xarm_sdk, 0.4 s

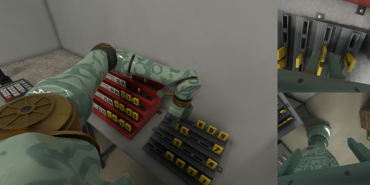R 313 -153 427, 0 0 -100, 0 -100 0, 110. L 465 297 86, 0 1 -100, 95 30 0, 22. Base. Head 56 38. Camera 120 72 552, 44 65 -62, 83 -56 0
right.set_servo_cartesian([312.9, -153.0, 427.0, -180.0, 0.1, 0.0])
right.set_gripper_position(850)
left.set_servo_cartesian([464.6, 297.1, 86.2, -179.9, -0.5, 107.3])
left.set_gripper_position(169)
base.move(0.0, 0.0, 0.0)
head.move(56.1, 38.3)

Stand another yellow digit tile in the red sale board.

right.set_servo_cartesian([313.0, -153.1, 426.8, -180.0, 0.1, 0.0])
left.set_servo_cartesian([464.6, 297.6, 83.2, -180.1, -0.3, 107.5])
base.move(0.0, -0.1, 0.0)
head.move(56.0, 38.3)
